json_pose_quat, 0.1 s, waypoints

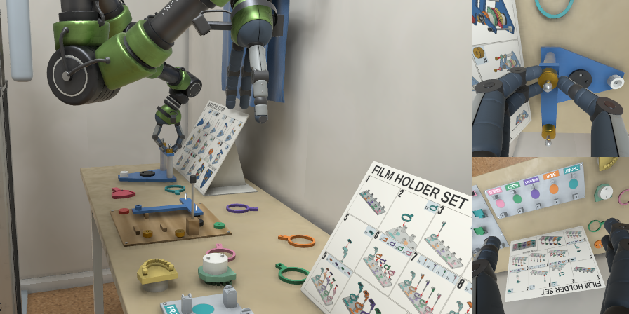R 301 -469 393, 0 1 -100, 14 99 0, 126, tips 0 -75 146, 12 74 147, -12 74 147. L 421 560 117, 2 -1 -100, -100 9 -2, 16, tips 0 16 144, 12 -19 146, -12 -15 146. Base. Camera 17 -1170 481, 35 91 -22, 94 -35 3
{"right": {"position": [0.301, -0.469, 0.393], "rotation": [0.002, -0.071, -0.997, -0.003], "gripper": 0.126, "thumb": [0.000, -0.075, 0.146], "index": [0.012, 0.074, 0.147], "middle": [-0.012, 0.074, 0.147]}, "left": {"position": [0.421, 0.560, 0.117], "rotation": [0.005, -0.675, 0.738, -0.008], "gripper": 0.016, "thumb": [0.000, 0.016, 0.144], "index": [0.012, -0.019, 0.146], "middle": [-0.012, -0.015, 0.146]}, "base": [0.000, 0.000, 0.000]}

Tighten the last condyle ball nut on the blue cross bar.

{"right": {"position": [0.301, -0.470, 0.392], "rotation": [-0.003, -0.069, -0.998, -0.002]}, "left": {"position": [0.421, 0.560, 0.115], "rotation": [0.006, -0.678, 0.735, -0.005], "gripper": 0.023, "thumb": [0.000, 0.020, 0.144], "index": [0.012, -0.022, 0.146], "middle": [-0.012, -0.020, 0.146]}, "base": [0.001, 0.001, 0.000]}
